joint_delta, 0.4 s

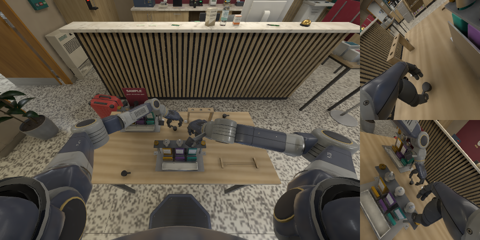R joints 47 70 -100 123 38 -71 57, 404 -71 203, 0 0 -100, 91 43 0, 43, tips 15 17 124, 24 74 126, 6 76 125, -10 40 63, -22 39 57. L joints 18 64 -92 46 106 -48 -62, 581 36 54, 0 0 -100, -26 97 0, 48, tips 15 -15 124, 24 -78 126, 7 -78 126, -10 -40 66, -21 -39 59. Torso joints 646. Base. Head 0 52. Camera 109 0 720, 61 0 -79, 0 -100 0

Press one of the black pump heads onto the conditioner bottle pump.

R497505511503512494498499t500502500i500500500m500500500r500500502l500500502 L500500500500500500500501t500500500i500499500r500499499l500500500 B500500500
